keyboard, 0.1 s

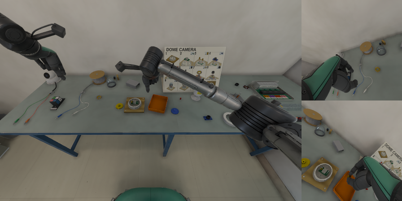R -14 336 393, 0 100 0, -1 0 100, 0, tips 15 35 124, 16 56 125, 7 43 71, -10 40 64, -22 39 57. L -383 245 380, 0 100 0, 49 0 -87, 14, tips 15 -26 125, 15 -67 126, 6 -43 75, -10 -40 66, -22 -39 60. Base. Head 0 32. Camera 1179, 0 74 68, 100 0 0

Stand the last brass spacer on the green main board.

R> a16 f12
